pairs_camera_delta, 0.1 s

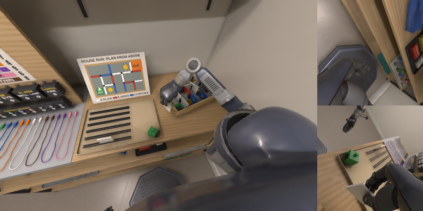R 48 -15 601, -13 47 87, -80 47 -37, 4, tips 15 37 124, 24 56 125, 7 55 126, -10 41 64, -21 39 58. L -256 571 545, 87 -29 40, 31 -31 -90, 96, tips 15 12 123, 21 -106 124, 4 -106 125, -13 -107 122, -28 -104 102. Base. Head -25 52. Camera 1466, 0 -61 -79

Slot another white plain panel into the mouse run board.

R: position x=+47 y=-25 z=+19 rotation rx=+0.0 ry=+8.3 rz=+9.9 grip=-3 thumb thumb_x=+0 thumb_y=+3 thumb_z=-1 index index_x=+0 index_y=+0 index_z=+0 middle middle_x=+0 middle_y=-1 middle_z=+0 ring ring_x=+0 ring_y=+0 ring_z=+0 little little_x=+1 little_y=+0 little_z=+1 | L: position x=+0 y=+0 z=+0 rotation rx=+0.0 ry=+0.0 rz=+0.0 | base forward=+0 left=+0 turn_left=+0.0
